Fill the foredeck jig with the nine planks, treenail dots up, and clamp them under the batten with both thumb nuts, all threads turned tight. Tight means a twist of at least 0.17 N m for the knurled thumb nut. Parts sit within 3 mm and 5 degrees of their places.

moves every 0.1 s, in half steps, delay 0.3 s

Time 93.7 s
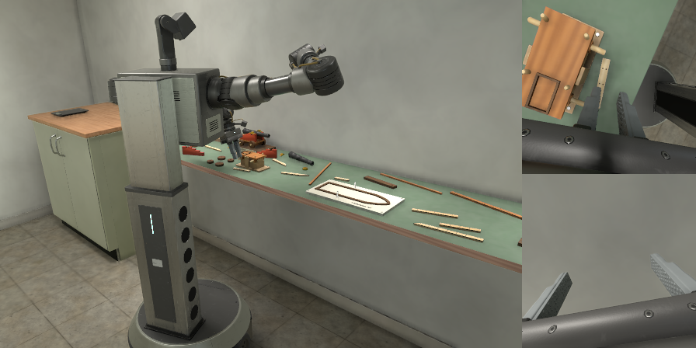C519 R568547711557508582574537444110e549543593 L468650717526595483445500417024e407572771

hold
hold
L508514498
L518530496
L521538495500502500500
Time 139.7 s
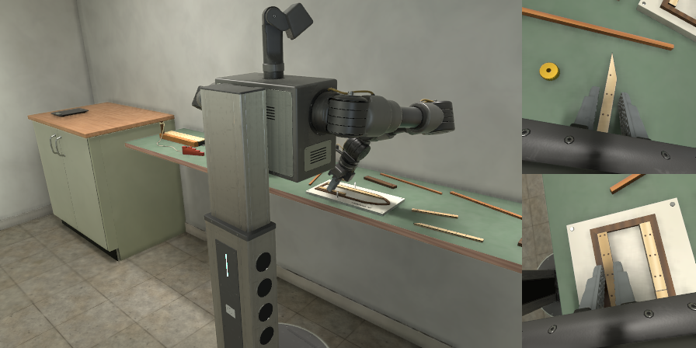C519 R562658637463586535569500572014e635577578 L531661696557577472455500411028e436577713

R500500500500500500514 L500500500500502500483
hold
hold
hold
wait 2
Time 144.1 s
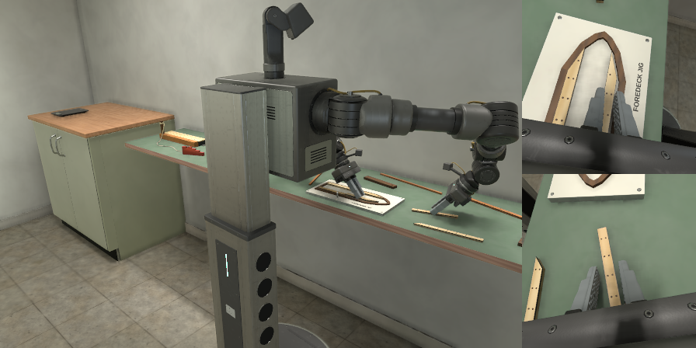C519 R642661584443577531547500588028e649569519 L586658614546577457432500427014e520594696

L496502500502504501500
hold
L497500501
hold
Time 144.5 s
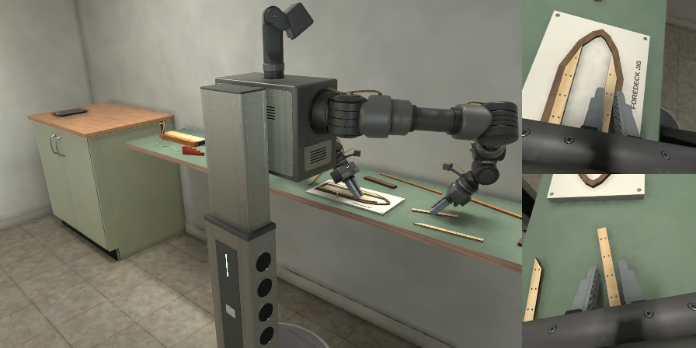C519 R642661584444577531547500588028e649569519 L586658614546577456431500428014e520594696

hold
R500500500500500500483 L499500502500500500514
hold
hold
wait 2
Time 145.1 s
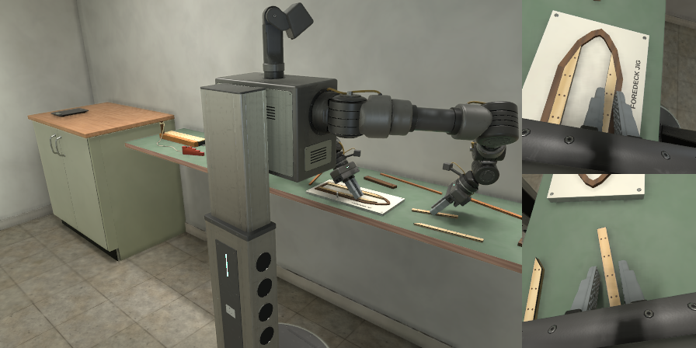C519 R642661584444577531548500588018e649569519 L586658614546577456431500428018e520594696

hold
R500484500500500500496 L498488499
R500460500 L498468499
R493430505 L500442509
R481408514500502500500 L498424524500498500500
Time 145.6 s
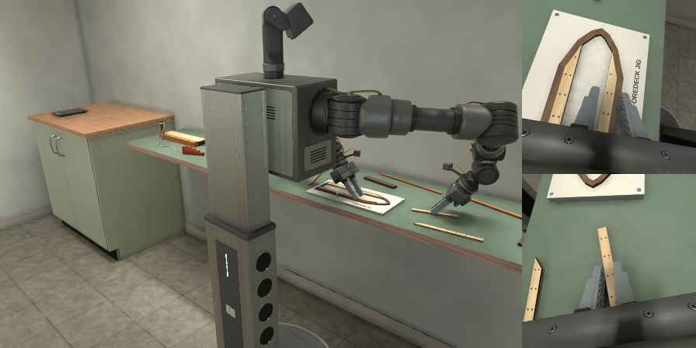C519 R642660584443577531547500588014e649568519 L585658614546577456431500428028e520594697

R457416533500504500500e497456480 L495434554500496500500
R427448562498508499500 L493462587500494500500
R403480581498510499500 L491488616500492500500e423474553
R393494590500512500500 L493498624498490499500e416478549
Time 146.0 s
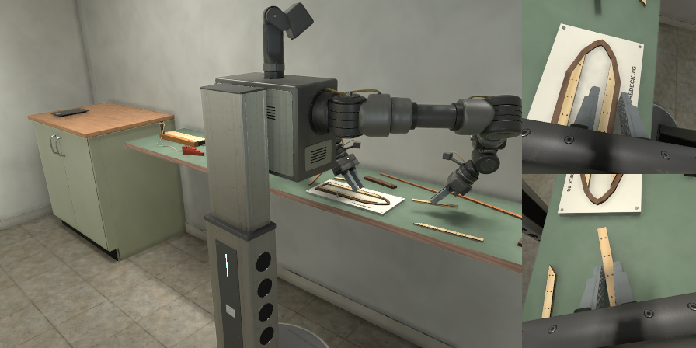C519 R640647586444577532548499587014e649560514 L585646617546577456431500427028e519584701

R393498590500512500500 L493500624498490499500e418482541
R392500589500512500500 L494500622500492500500
R393500590500512500500 L493500624500492500500
R393500590500512500500 L493500624500490500500
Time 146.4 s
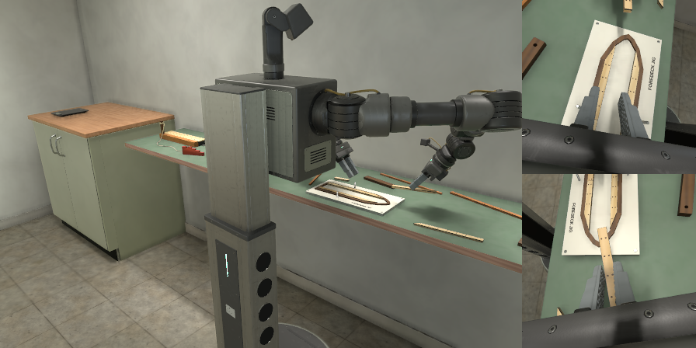C519 R619642603447578534555500584014e650562521 L584644642549577459436500423028e504579710

R393498590500512500500 L493508612500490500500
R393498590501512498500 L494520593500492500500
R394500588501514498500e481520608 L496534562
R395502586500512500500e473516615 L498542533
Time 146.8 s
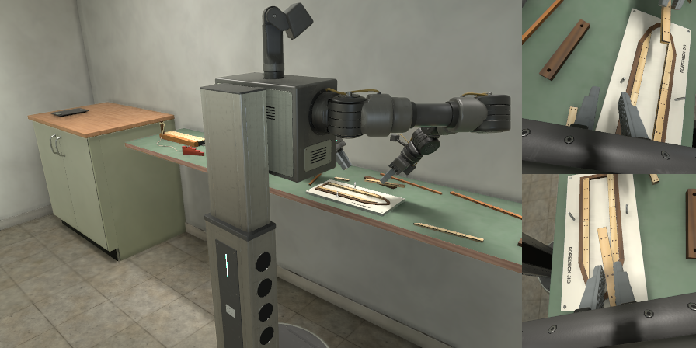C519 R598642620450578538561500579014e650566537 L582644665552577462441500419028e491577715

R408512575500510500500e469518606 L498538512
R430530557500508500500 L499524502
R457546536
R480556516
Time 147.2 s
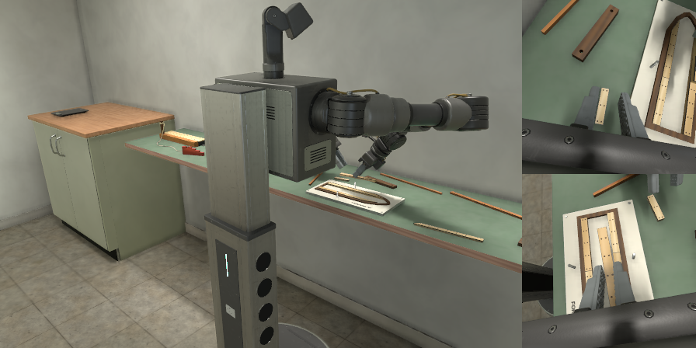C519 R578643637454578542567500574014e645570559 L581651674552577463442500418028e487581715

R493546505
R498526499501502498500
R500506500
hold
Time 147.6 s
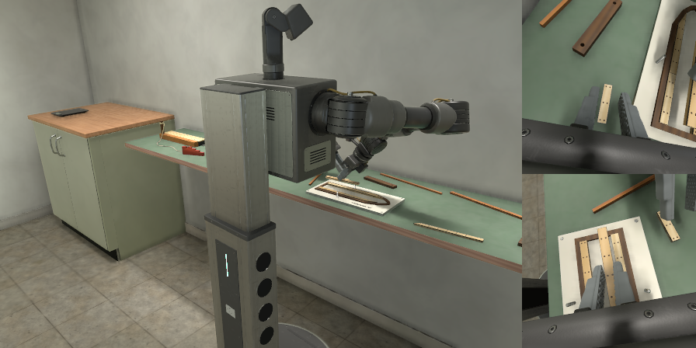C519 R572652642455578542569500573014e641578566 L581652674552577463442500418028e487581715

hold
hold
hold
R501506498 L502516501500498500500
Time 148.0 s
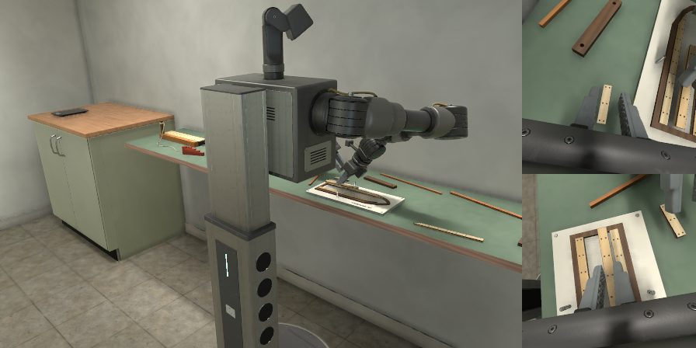C519 R572653642456579543570500572014e641579566 L581652674552577463442500418028e487581715

R501514498 L502530501
R501520498499498502500 L500538500
R502518501 L502530501
R503510504 L501526498
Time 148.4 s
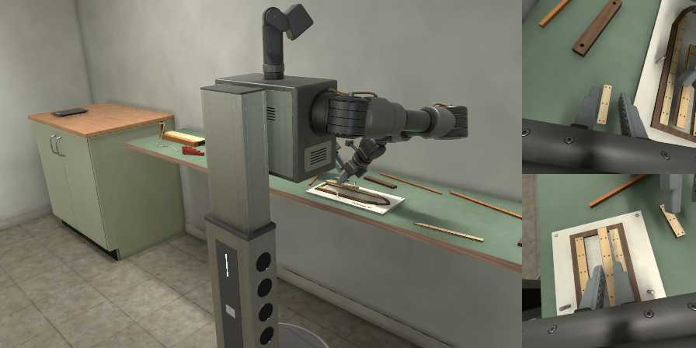C519 R572654642456579543569500572014e641580566 L582654674552577463443500418028e488583715

R502504505 L501520498
L500512500
R500502504
hold
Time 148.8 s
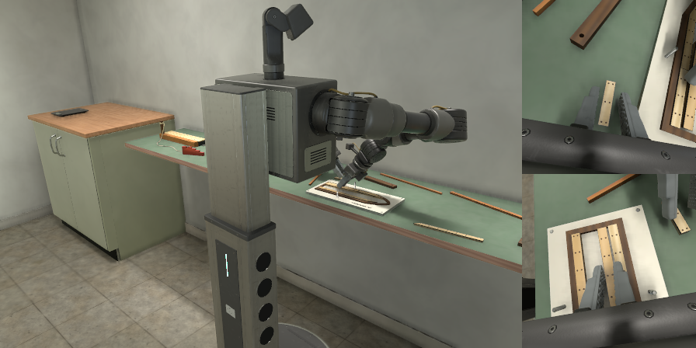C519 R573657642455578542569501573014e640581566 L582660674552577464443500418028e488586714

hold
R501500503
hold
hold
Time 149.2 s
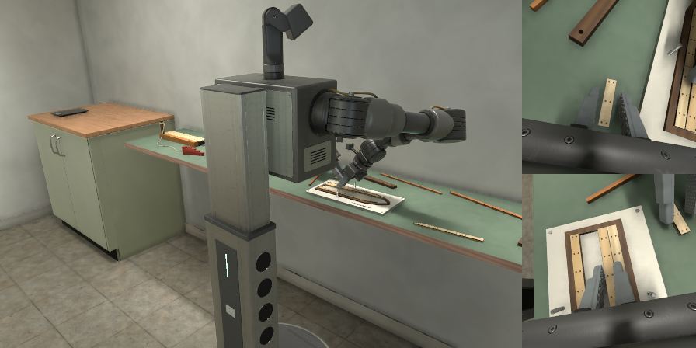C519 R572657642454578542569501573014e640581567 L582661674552577464443500418028e488587714

hold
L500502500
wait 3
R501500503501502498514 L500500500500500500483
hold
hold
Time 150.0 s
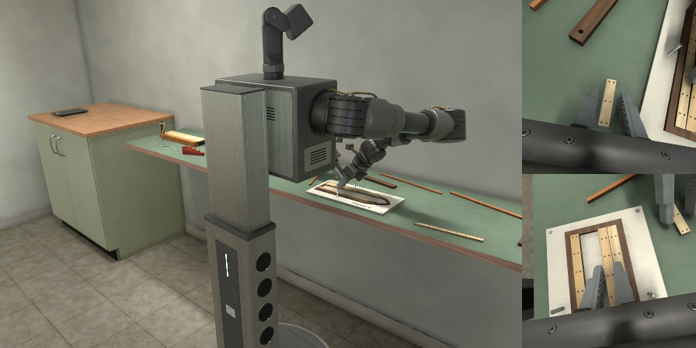C519 R572657643455578542569501573014e640581567 L582661674552577464443500418028e488587714

hold
R499496497 L500496500
R499476497 L500480500500500500496
R503452499500502500500 L500456500
R516434493500516500500 L497428496
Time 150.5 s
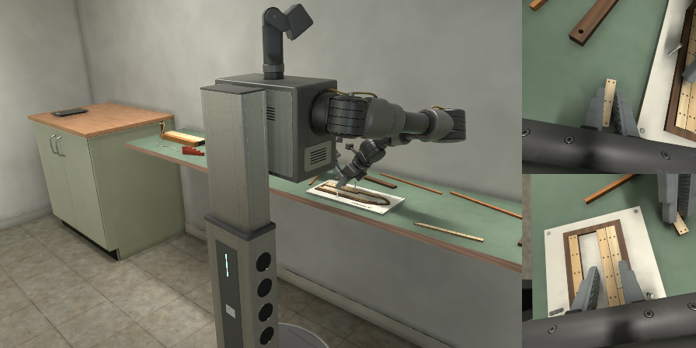C519 R572657643455579543569500572028e640581567 L582661674552577464443500418014e488587714

R530434482500534500500 L492414486500502500500e493446512
R550454468498558499500 L476426457499506497500e487454511
R566480459498576499500 L458450427499510497500e482474508
R576498453498586499500 L443478405497514496500
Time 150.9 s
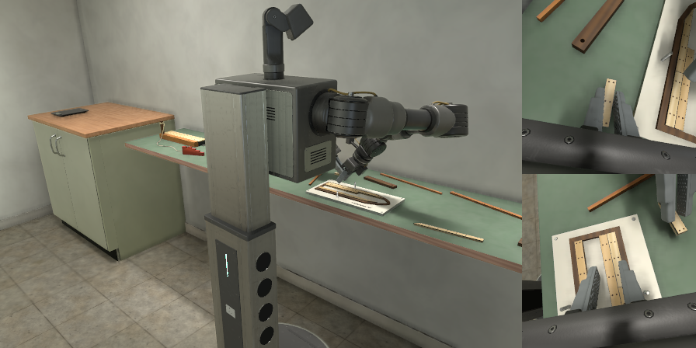C519 R574648642458579545574500567028e643574563 L581652674553577464443500418014e487580716

R576500453498586499500e507478483 L441490401496516495500
R574500452496586500500 L441504404495516497500
R573502451496584500500 L448512412495514497500
R570502452496580500500 L462524436
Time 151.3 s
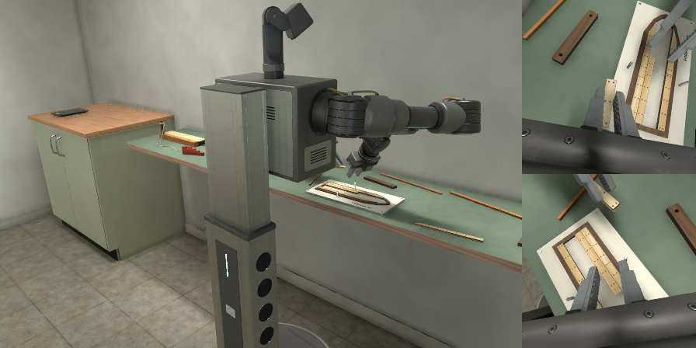C519 R589644633490579560599500517028e646572555 L572642657551575459437501423014e484578716

R567502453496576500500 L476534457498506499500
R566502452496574500500e443412615 L486542476
R566502447496574500500e426404621 L492544489
R569500437496578498500e416406616 L496540498
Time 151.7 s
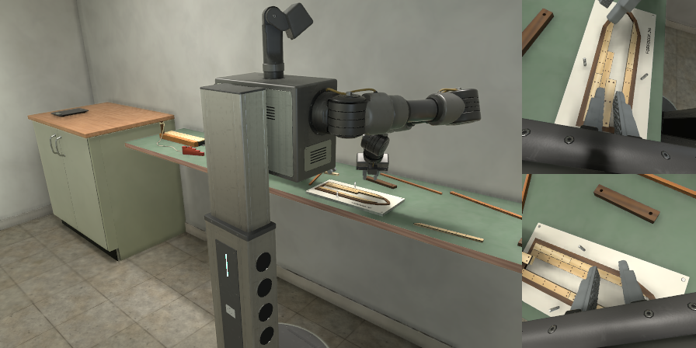C519 R602644623520581555593501464028e642561566 L564646643549574454432500427014e483584715

R573498422496584500500e416420595 L498524499
R575498406496588500500e438444562
R572498394495588502500e472466521
R568500380496588503500
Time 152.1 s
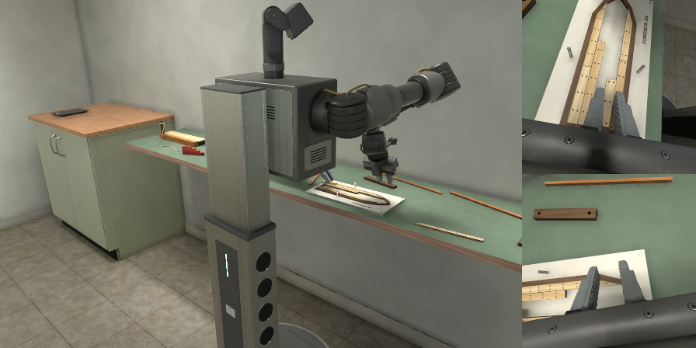C519 R613644613541582540569502427028e629544586 L563654642549573453431500428014e483590714

R562502375496584503500 L502500501
R555502371496580503500
R550500368498574504500
R547500366498572504500
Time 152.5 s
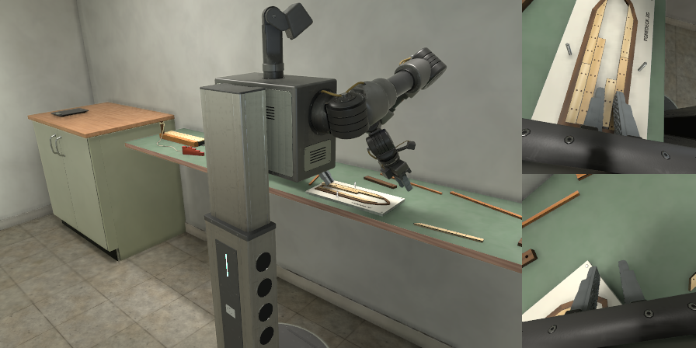C519 R627644593554583511517502402028e628539585 L563654642549573453431500427014e483590714

R544500367500568504500
R541504376500564504500e554504374
R532514397501554503500e547518382
R523526426499540502500e535532412
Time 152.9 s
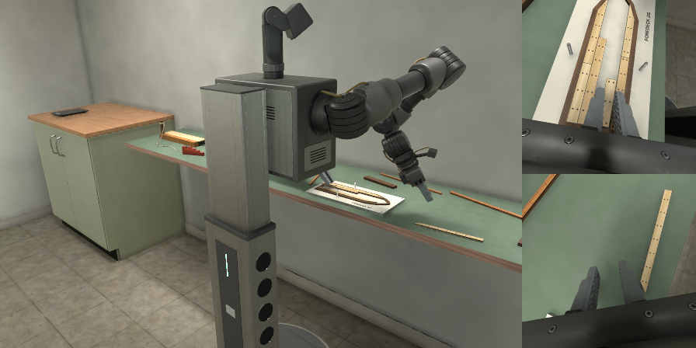C519 R638644564549585481463501407028e639538567 L563654642549573453431500427014e482590714

R513538457499524502500
R505540482
R500528496
hold
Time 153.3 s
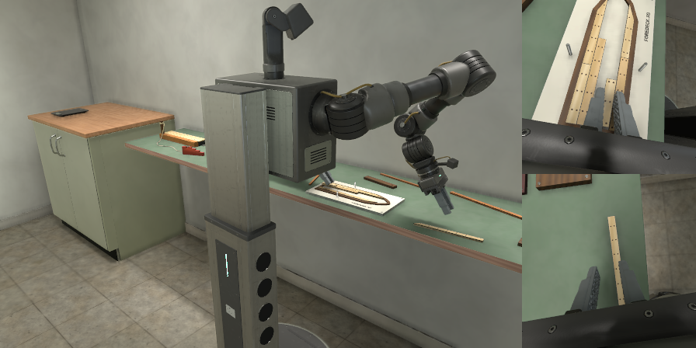C519 R643649548540586468438500422028e646543548 L563654642549574453431500427014e482589714

hold
R500500500
hold
R500516500 L498504499
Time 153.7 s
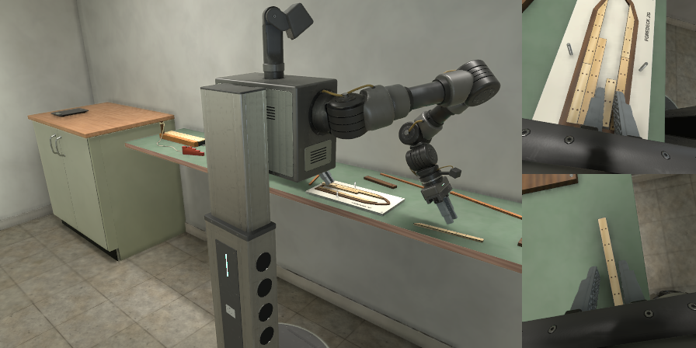C519 R643652548540586468437500422028e647546548 L563654642549574453431500427014e482589714

R498538499 L498510499
R499546497500502500500 L498514499498500499500
R501540498 L500516500
R500524500 L496512498
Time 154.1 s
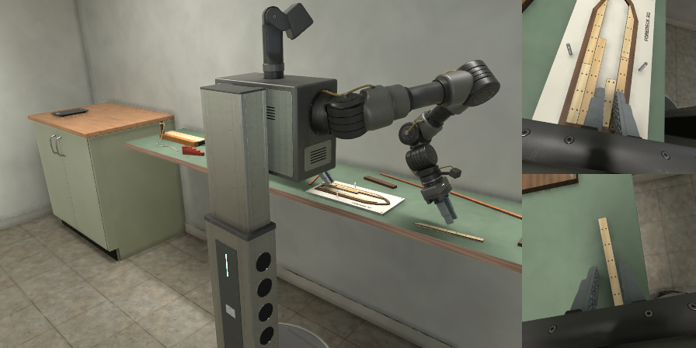C519 R643654548540586468437500422028e647550549 L563654642549574453431500427014e482590714

L493504496
L492500498
hold
L496502500
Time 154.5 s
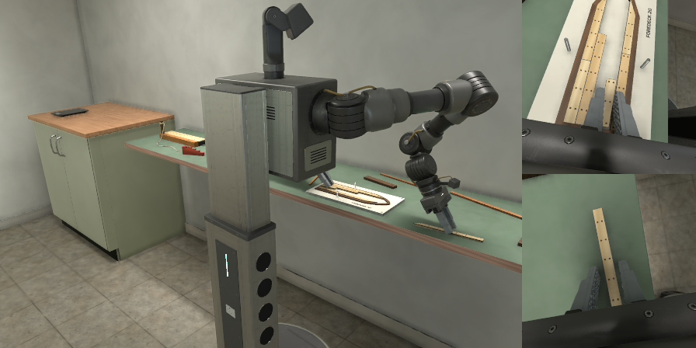C519 R643661547540586467436500423028e647555550 L562657641549573453431500427014e481592713

hold
hold
hold
R500500500500500500483 L498500499500502500514
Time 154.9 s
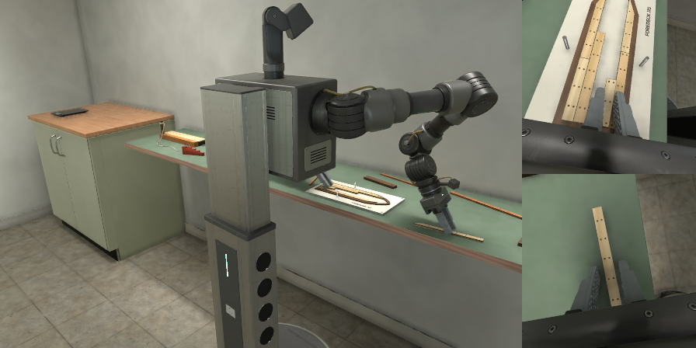C519 R643661548540586467436500423028e647555550 L562657642550573453431500427014e480592713

hold
hold
hold
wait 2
R500492500500500500496 L500492500
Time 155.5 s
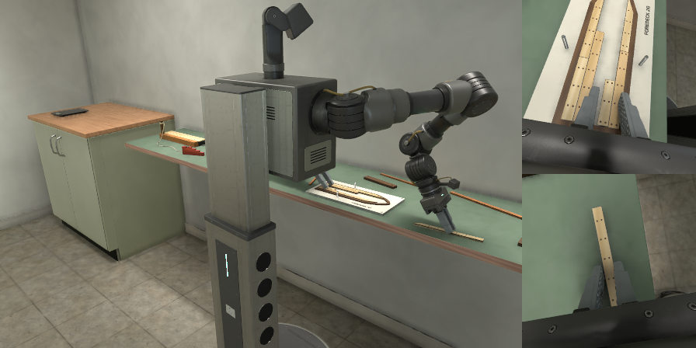C519 R643661548539586467436500423014e647555550 L562657642549573453431500428028e480592713

R500470500 L500472500
R498442504500498500500 L496448507
R496416511500492500500 L487432527502502501500
R492410527498482499500 L472436555504504502500
R481434563498460499500 L458460589504506505500e434434521
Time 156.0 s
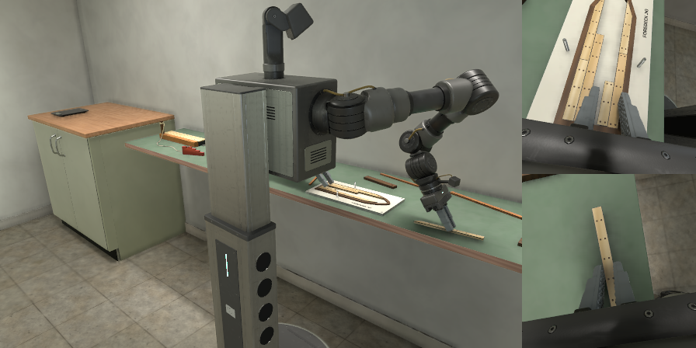C519 R643656548539586468437500423014e647550549 L562652642549573453431500428028e480589714

R473470595498442499500 L448486611504508505500
R469492613500432500500e465492597 L446500623506510506500
R469500613500430500500e458486596 L446502623506510506500
R468500608502430501500e463488575 L446500619506510506500
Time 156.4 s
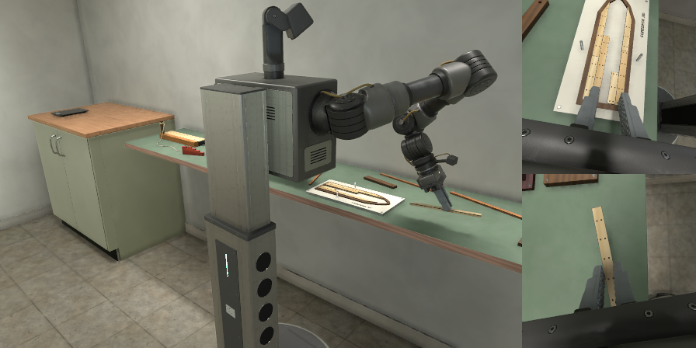C519 R639643561548586480462500407014e643540556 L553644660546575453428501431028e469577718

R464500601502430501500 L446500619506510506500
R461500595502428501500 L445500620506510506500
R461502588502428501500 L445502620506510506500
R458502580502430501500 L447502621506510506500
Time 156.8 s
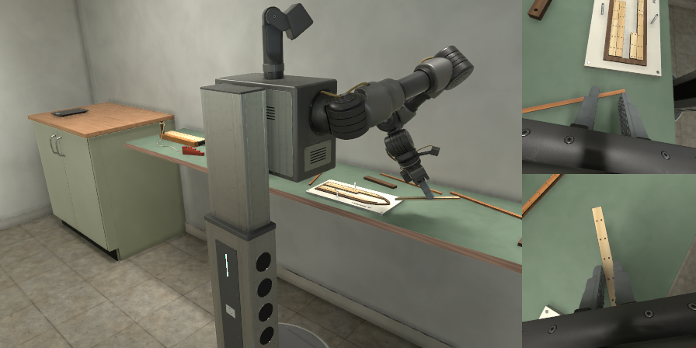C519 R633643580551586501503500400014e636538571 L543644681540578453424501436028e456571718

R457500570502430501500 L448502620506510506500
R454500562502430501500 L448500620508510507500
R454500555500430500500 L445502620508510507500
R452500549500430500500 L447502621509510505500
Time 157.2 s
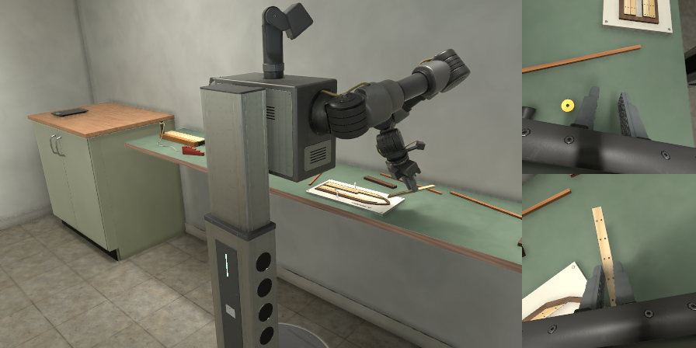C519 R625643596545586525548500413014e638541571 L533644704535581453419500441028e452567718

R449500543502428501500 L450506616507510504500e553462507
R447500537502428501500 L457516599506508506500e565454506
R449500531502428501500 L465526579507506504500e560460503
R450500529501430503500 L478540547505504503500e545488497
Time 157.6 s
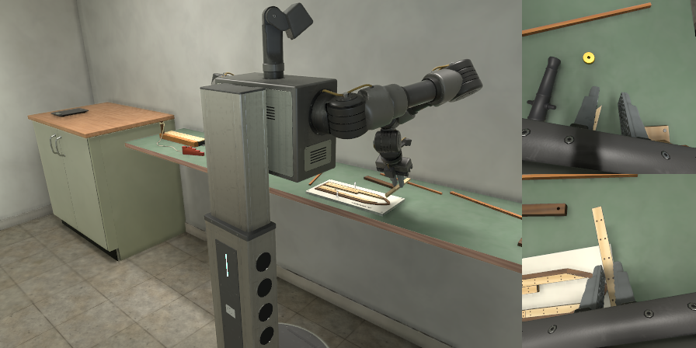C519 R614643607526586544587499450014e644549558 L521645730529584454415500447028e458562719

R447498530501430503500 L489544524
R444500531501428503500 L496534507
R445498529502428501500 L498514504502500501500
R446500527501430503500
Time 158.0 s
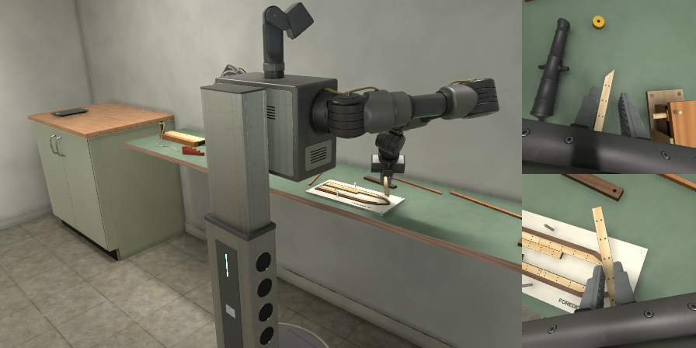C519 R605643612506586551599499489014e649559544 L517651738527585455414500449028e467559719

R447500526500430500500
R448502524500430500500e496500532
R448508524500432500500
R457526520499444502500
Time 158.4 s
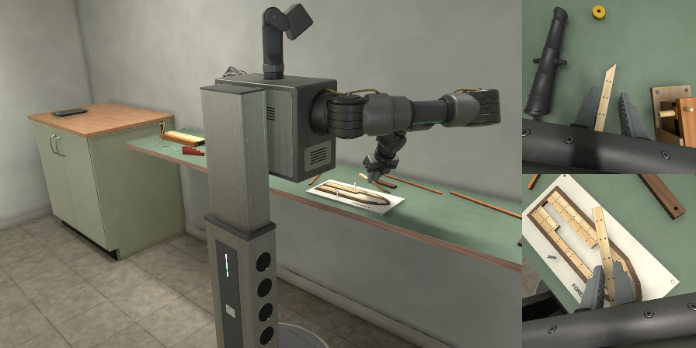C519 R593643618479586547591500542014e649564543 L517652738527586456414500449028e467559719

R469544515500458500500
R484556505500476500500
R496552500
R499532497500498500500
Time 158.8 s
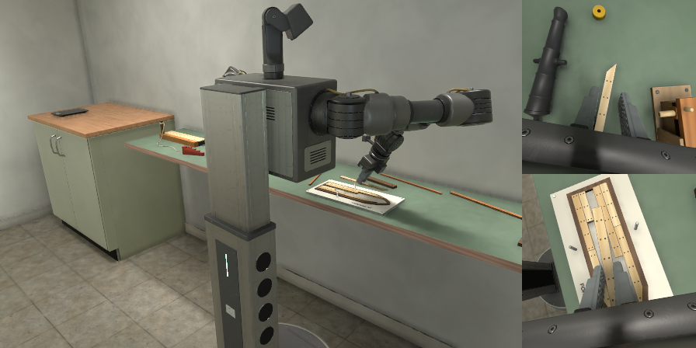C519 R586648622465586537572500569014e647566551 L516653739527586456414500449028e467559719

R500512500
hold
L500500500
hold
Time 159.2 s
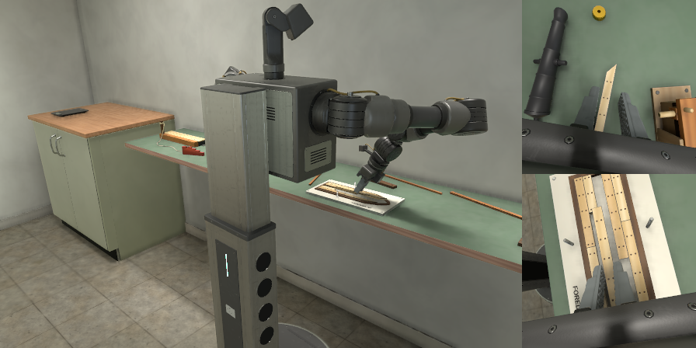C519 R585655622463586535569500572014e647572552 L517652739527586456414500449028e467559719

R499504497 L502516501
R499510497 L502538501
R499512497 L502548501
R500512500 L502542501500502500500
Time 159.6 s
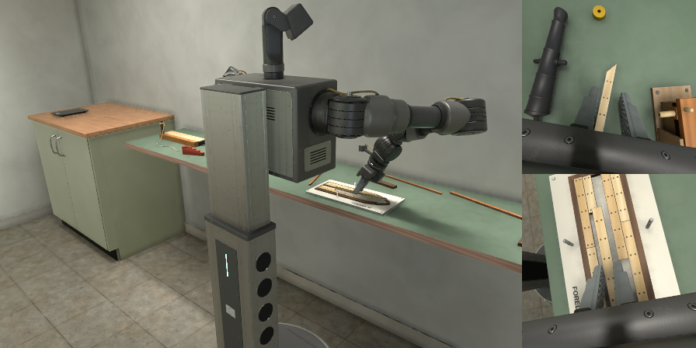C519 R585655622463586535569500572014e647572552 L517654739527586456414500449028e468560719

R496508498500498500500 L500524500
R491504495502496501500
R489500496
R490500497500500500500
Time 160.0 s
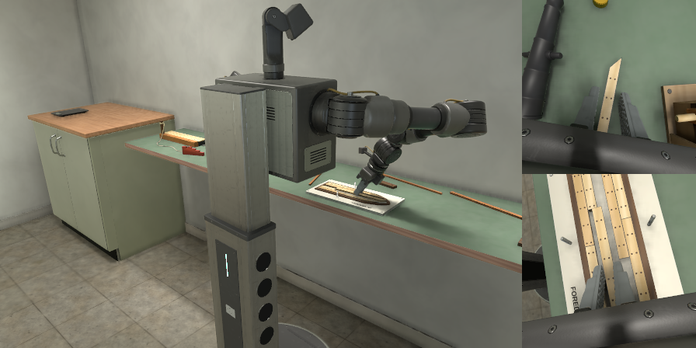C519 R585657622463586535569500573014e646574552 L517661739526586455414500450028e471565719

R493500501500504500500
R496500500
R498500499
hold
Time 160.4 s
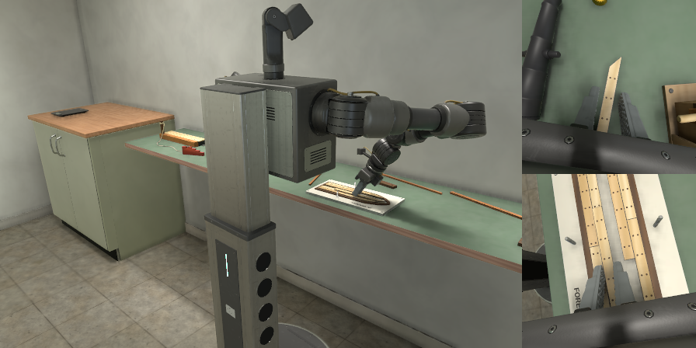C519 R583657621463586536569500572014e646574552 L517661739526586456414500450028e471565719

hold
R498500499499500502514 L500500500500500500483
hold
hold
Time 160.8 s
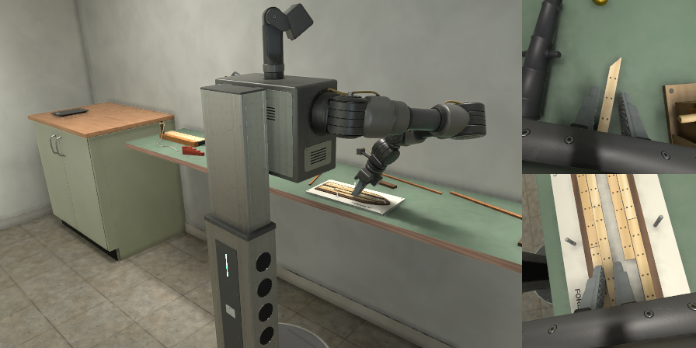C519 R583657621463586536569499572014e646574552 L517661739526586456414500450028e471565719

hold
R500492500 L498492499
R500472500 L500470500500500500496
R510448499 L501444498
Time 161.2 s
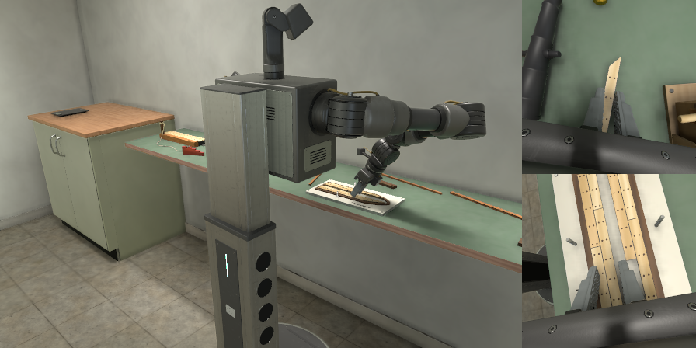C519 R583657621462586536569500572028e646575552 L517661739526586456414500450014e471565719

R533432493501502498500e510436478 L506416489
R562436486500506500500e514438453 L516410470499498502500
R594460479500508500500 L540432435499496502500
R617486473500508500500 L561466406499494502500
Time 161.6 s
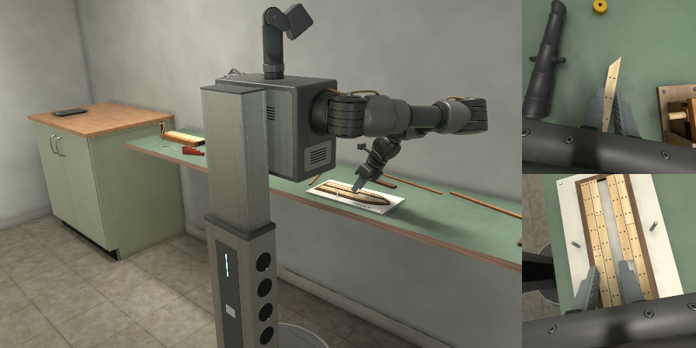C519 R585649621463586536570500572028e647568550 L517652739526586456414500449014e468559719

R632500472500510500500 L572490391500494500500
R632502472500510500500 L574498390498492499500
R629502473500510500500 L573500389499492497500
R629500473500510500500e500486454 L572500387499492497500
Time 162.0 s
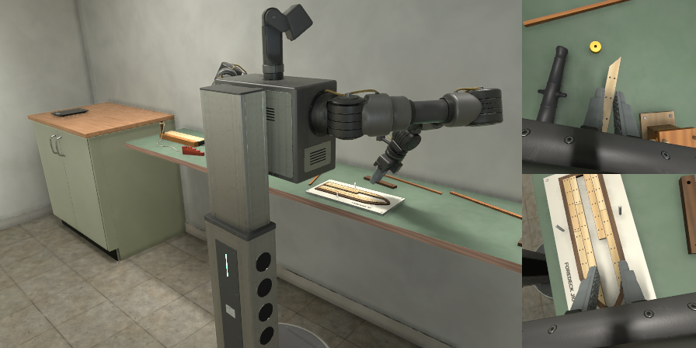C519 R606644616465586538574500568028e650562535 L527643723527586457415499447014e461554719

R631500474500510500500 L573500389499494497500
R631500474500510500500 L574500388498492499500
R629504473498510499500 L574504388500492500500
R631500474499510497500 L574500388500492500500
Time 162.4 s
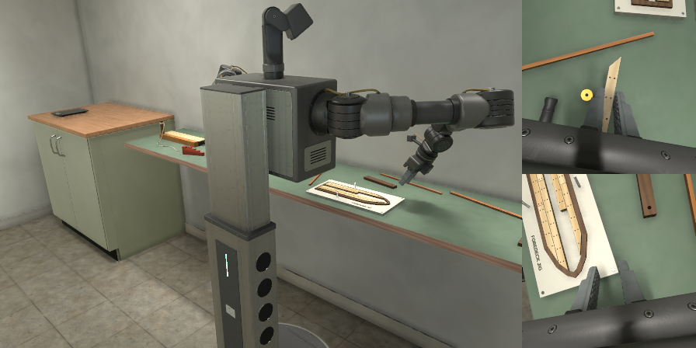C519 R635644611468585541578500562028e650560525 L543643699530586458418500442014e464556719

R631500474501510498500 L573500389498494499500
R626500474500510500500 L570500390498494499500e584508492
R629500473500510500500 L571500388498494499500
R630500476498510499500 L574500388500492500500
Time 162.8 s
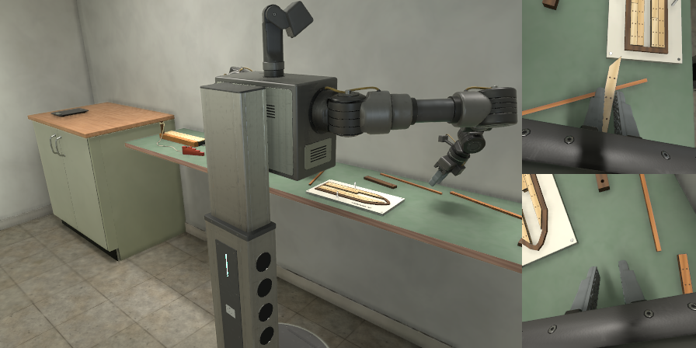C519 R660644606470585543582500557028e650559525 L557643677532586460421500438014e477559719

R625502476498510499500 L573498389500492500500
R609508480498510499500 L572500391500492500500
R577520485 L570500390498494499500
R543530492 L571500388500494500500e613506444
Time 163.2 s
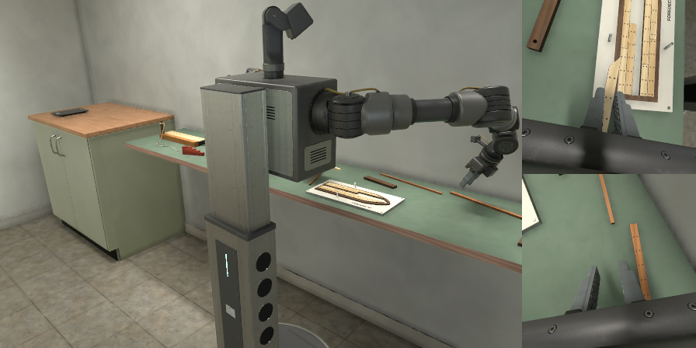C519 R685644601473585544586501551028e650561535 L572643656533586461425500434014e497561715

R515524497 L571498388501492498500e611506436
L573500389501492498500e610506426
R501500498501502498500 L568502394501492498500e599508424
L560512403500494500500
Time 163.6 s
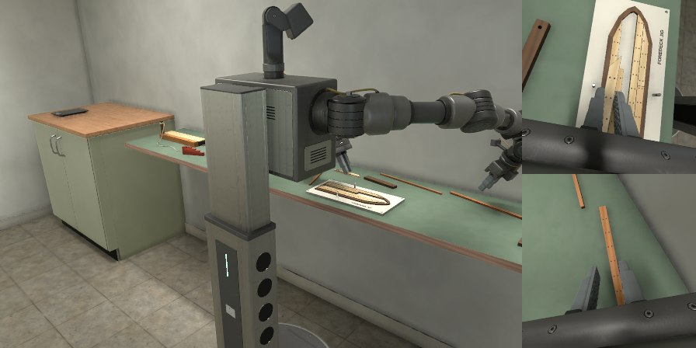C519 R693648599474586544587501550028e648567547 L586643634536586463428500431014e519563704

L547528428
L533542452498498499500
L516554479
R496500503 L504550493
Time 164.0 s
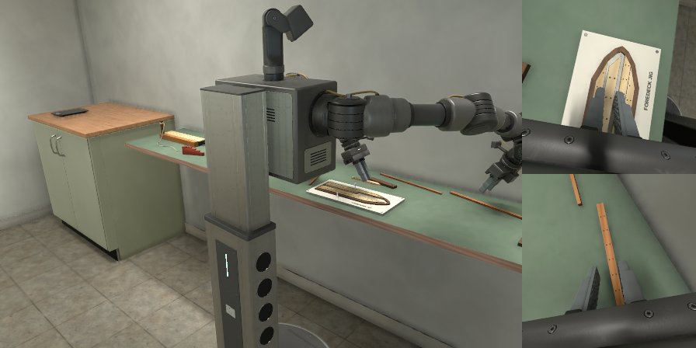C519 R693648599475586545587500549028e648567545 L596646618536586464430500428014e536566690

L498532499
hold
hold
hold
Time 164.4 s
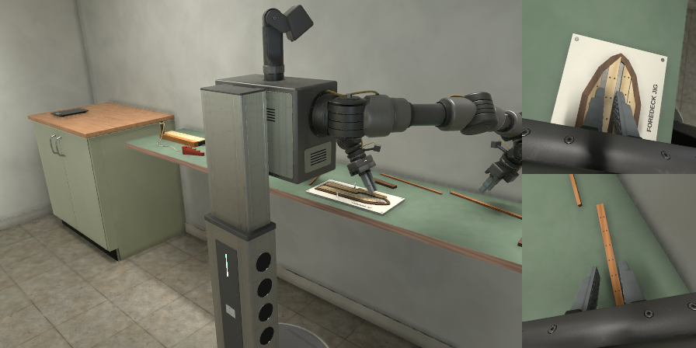C519 R693649599475586545587500549028e648567545 L599655615537585464431500428014e538574687

hold
hold
R502522501 L500504500
R502542501 L498508499
R502554501 L498512499
